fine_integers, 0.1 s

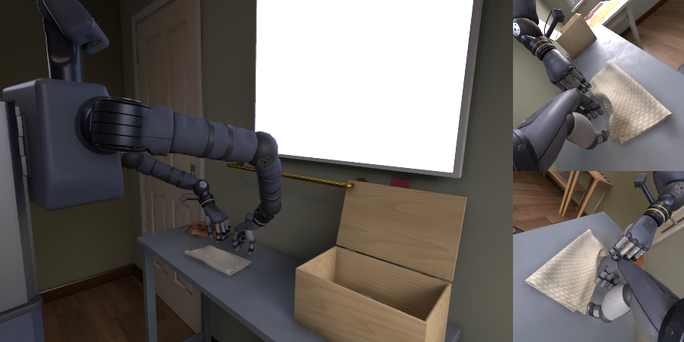R 554 -121 40, -1 2 -100, -6 100 2, 39, tips 15 20 124, 21 74 125, 4 74 125, -13 75 122, -28 77 109. L 554 35 46, 0 -3 -100, 7 100 -3, 29, tips 15 -25 124, 21 -68 126, 4 -69 125, -13 -69 121, -27 -71 109. Camera -224 -815 506, 77 62 -15, 63 -77 1
55440,-12082,4011,965,-31302,-370,3893,1504,1986,12401,2103,7358,12523,427,7400,12539,-1274,7470,12196,-2797,7666,10937,55369,3476,4607,1171,31368,-408,2850,1528,-2512,12420,2100,-6825,12555,420,-6900,12526,-1264,-6935,12149,-2725,-7101,10941

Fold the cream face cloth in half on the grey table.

55388,-12033,3693,1110,-31368,-288,3900,1508,1977,12399,2106,7290,12525,425,7393,12543,-1279,7543,12195,-2785,7734,10938,55071,3552,4490,2405,31355,-526,2777,1523,-2558,12419,2102,-6811,12556,420,-6818,12526,-1265,-6854,12149,-2718,-7080,10939
